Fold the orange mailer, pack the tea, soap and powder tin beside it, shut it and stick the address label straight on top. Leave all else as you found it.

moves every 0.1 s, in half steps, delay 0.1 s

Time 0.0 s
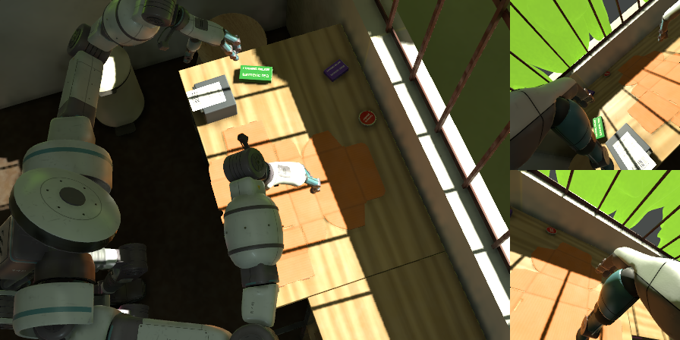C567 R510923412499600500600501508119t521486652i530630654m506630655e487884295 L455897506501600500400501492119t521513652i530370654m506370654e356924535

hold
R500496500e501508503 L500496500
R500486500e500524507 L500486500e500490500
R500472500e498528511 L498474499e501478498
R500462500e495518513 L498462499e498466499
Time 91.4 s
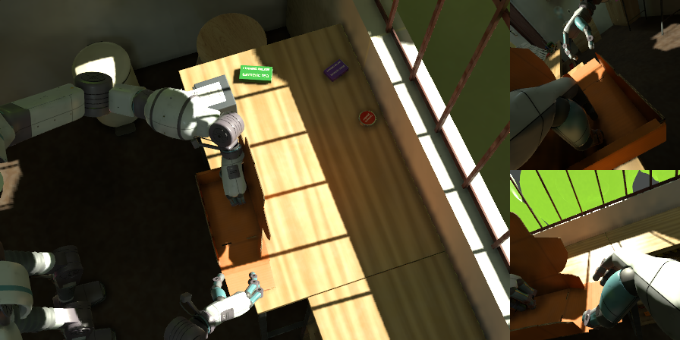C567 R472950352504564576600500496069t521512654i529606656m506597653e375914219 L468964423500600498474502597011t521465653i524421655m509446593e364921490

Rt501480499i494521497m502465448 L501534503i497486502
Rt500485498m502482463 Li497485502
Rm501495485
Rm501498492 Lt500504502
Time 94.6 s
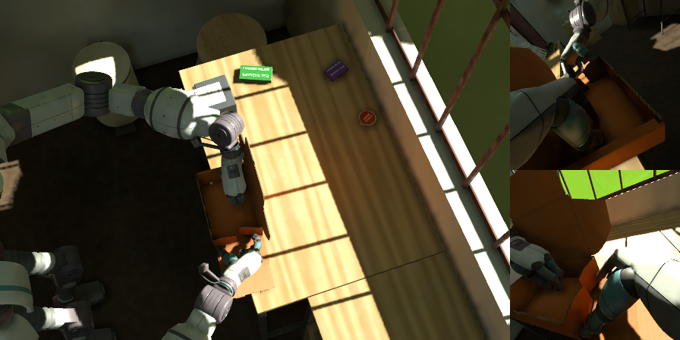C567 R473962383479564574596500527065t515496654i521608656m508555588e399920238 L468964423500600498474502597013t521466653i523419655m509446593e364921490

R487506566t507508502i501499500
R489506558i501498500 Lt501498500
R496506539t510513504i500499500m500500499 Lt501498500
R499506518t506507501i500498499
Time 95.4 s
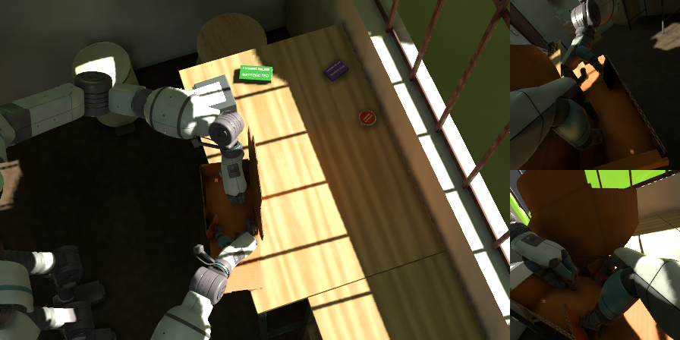C567 R470962395480564574596499527050t521508655i522601656m508555586e399929248 L469964424501600498473502596012t521464653i523418655m509446593e364921491

R505504499t501505499i500501500m500500496 Li497487502
Rt501497499i500506500m500500496
R505504499t500492500i499509500m500500496
Rt500491500i499510500
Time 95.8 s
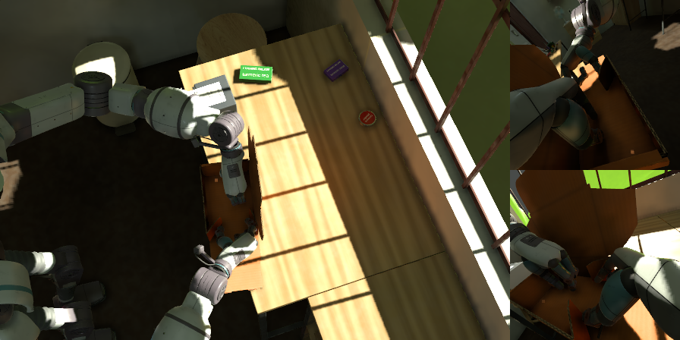C567 R470962395480564574596500527044t522514654i522602656m508555582e399929248 L469964423501600498474502596011t522464653i523419655m509446593e364921491

Rt500492499m501500500 Li497487502
Rt500493499i500507499m500500503
R508504486m500500505
R516504461t500495500i500506499m500500505
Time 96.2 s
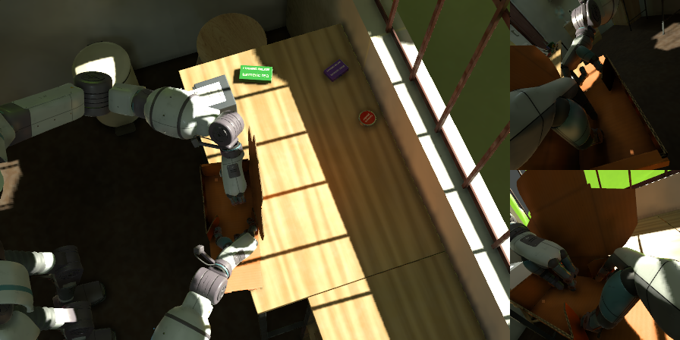C567 R470962395480564574596500527055t521506653i522607656m509555582e399929248 L469964423501600498473502596011t522464653i523419655m509446593e364921491

R522502439t500505500i499498499m500500504
R525500429t501511500i500493499m500500501e501444447 Lt500501499
R525494422t501518500i500487499m500500498
R523484414t500496500i500506500m500500507 Lt500501500i498487501
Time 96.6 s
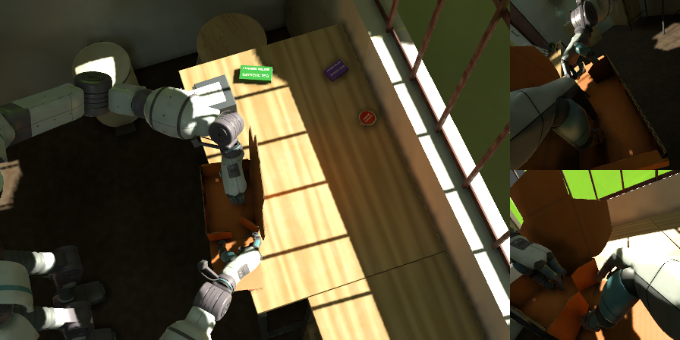C567 R473962382480564574596499527048t522511654i522603655m509555586e398921240 L469964423501600498473503596011t522464653i523419655m509446593e364921491

R517484424i499510500m500500507 Lt499500501
R512490460
hold
hold
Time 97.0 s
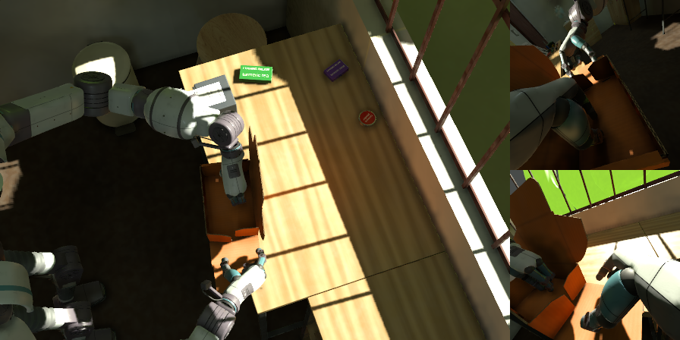C567 R476958370480564574596499527057t522506654i521610655m509555592e397910229 L469964423501600498473502596012t522464653i523419655m509446593e364921490

L499532497503500502500
hold
Lt499501500i498488502
R509494473
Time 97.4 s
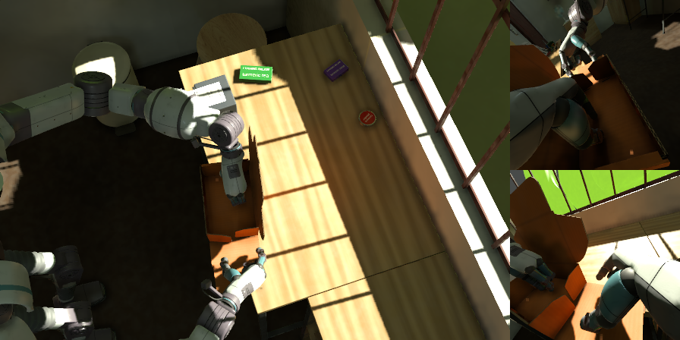C567 R476959370480564574596500527058t521505654i521611655m509555592e398910230 L469964423501600499473502596012t522464653i523419655m509446593e364921490

R516484437 Li498489502
R515484439
R508494470
R504502498501500503500
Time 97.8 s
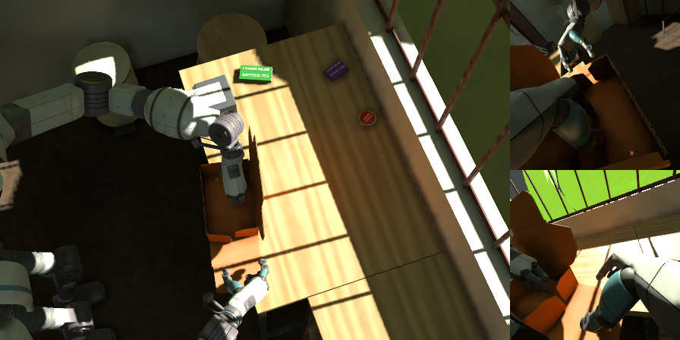C567 R477956361480564574596499527058t521505654i521611655m509555592e396902224 L469964423501600498473502596012t522465653i523419655m509446593e364921490

R505504503 L498532499
R503504502500500500500
R489510487497498485500 Lt498500500
R467518469494496466500
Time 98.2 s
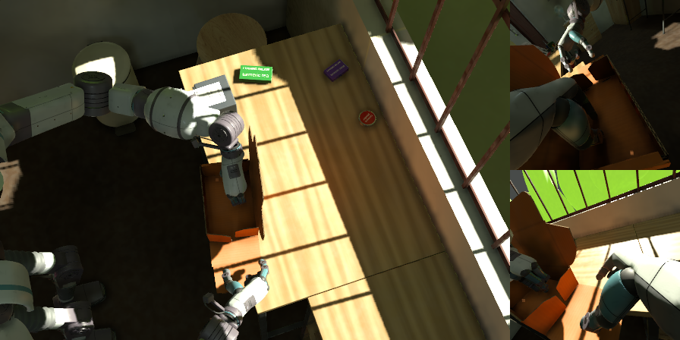C567 R477956361480564574596499527058t521505654i521611655m509555592e396901223 L469964423501600498473502596012t522465653i523419655m509446593e364921490

R452522463495494458500e441498463
R455520469495494460500e437512470 Lt498500499
R461518475497496466500
R465520477496496467500
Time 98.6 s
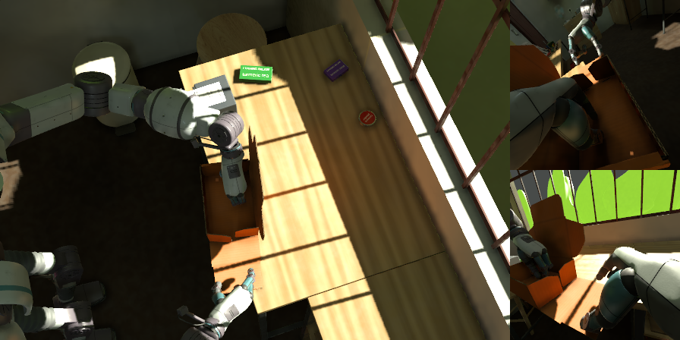C567 R469959353498571570591472531058t521505654i521611655m509555592e385902217 L469964423501600498473502596012t521465653i523419655m509446593e364921490

R465520473496494467500 Lt500500501
R466520471496496467500 Lt501500501
R462522471497496466500
R456524468494494462500
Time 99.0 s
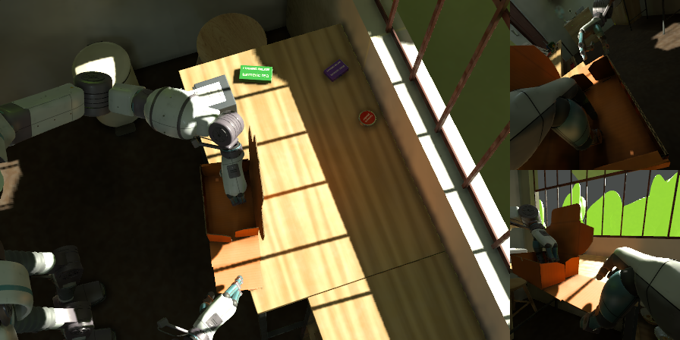C567 R462963347513572568581452535058t521505654i521611655m509555592e369909214 L469964423501600498473502596012t520464653i523419655m509446593e364921490

R456524465495494458500 Lt502500500
R451528462495494453500
R448532458494494450500
R452536460494494448500
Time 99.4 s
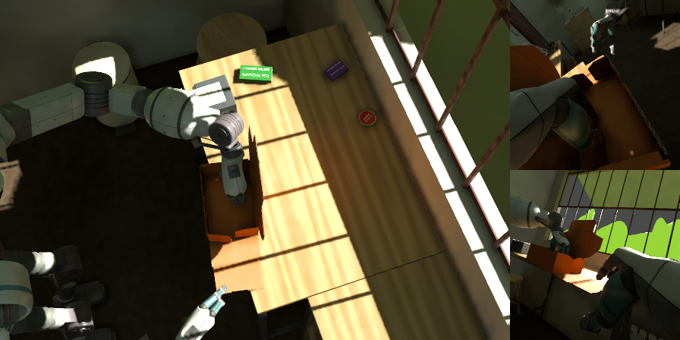C567 R452967339533567566559430541058t521505654i521611655m509555592e348917214 L469964423501600498473502596012t520465653i523419655m509446593e364921490

R456544468493494449500 Lt502500500
R473564479496496467500
R490580494498498487500
R508580510
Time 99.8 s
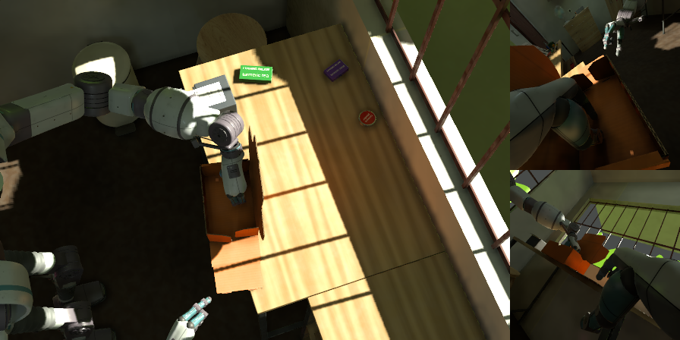C567 R444977332550557565535418545058t521505654i521611655m509555592e331924218 L469964423501600498473502596011t521464653i523419655m509446593e364921490

R520568521
R527544530
R531520534
R533506538
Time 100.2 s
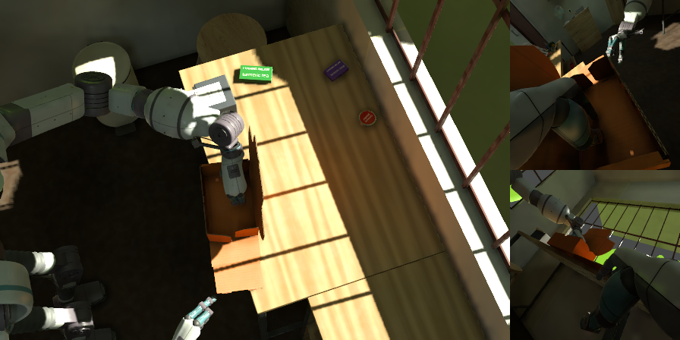C567 R448989337550557565534418545058t521505654i521611655m509555592e334933225 L469964423501600498473502596011t522465653i523419655m509446593e364921490

R533502538
R523502525
R511502509 Lt502501500
Lt501501500
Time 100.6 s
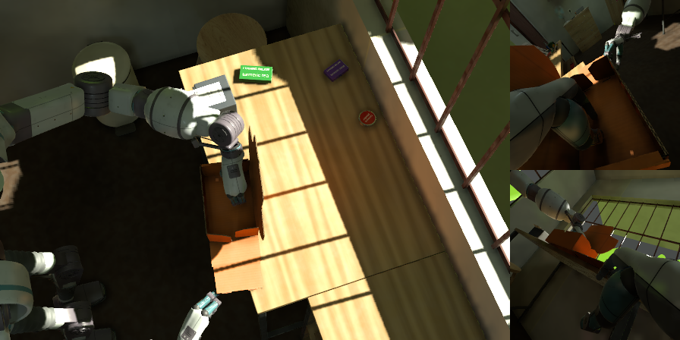C567 R453989343550557565535418546058t521505654i521611655m509555592e340937229 L469964423501600498473502596011t522465653i523419655m509446593e364921490

hold
hold
Lt500500501
Li498488502
R502502501
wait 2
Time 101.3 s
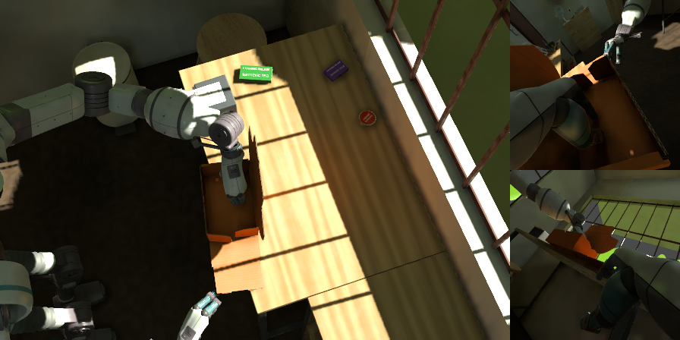C567 R453989343550557565535418546058t521505654i521611655m509555592e340937229 L469964423501600498473502596011t522464654i523419655m509446593e364921490

R503464495498496503500 Lt499501500
R506426490495492504500
R510408494493486505500i500501500
R515412506493480505500t500506500i500494500m500499499 Lt499502500
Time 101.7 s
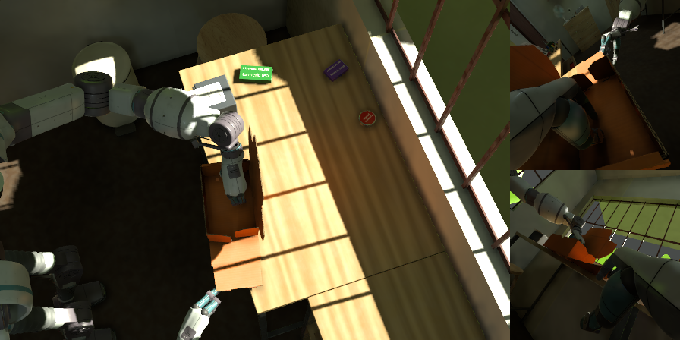C567 R453978342546560565535420549058t521505654i521611655m509555592e343931224 L469964423501600498473502596011t522464654i523419655m509446593e364921490

R522410518493476505500t500517500i501484500m500499496
R524414523491474507500t501529498i502472498
R523428525491472507500t502533495i503470495m500500496e605406475 Lt498501500
R522442527491474504500t500491500i499513500m500500504e588428491
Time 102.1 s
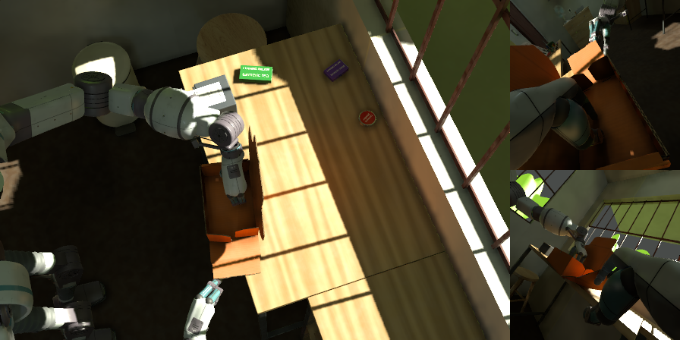C567 R456960346532565568528424559025t522525653i523588654m509554589e363910213 L469964423501600498473502596012t522465653i523419655m509446593e364921490

R521450528491474504500t499490501i497515501m500500503e578446502
R520456533493474505500t499483502i497524502e573460510
R523464536494476503500t500492500i499515499m500501501e566476518
R522468541492476502500t500499500i499508500e561492526
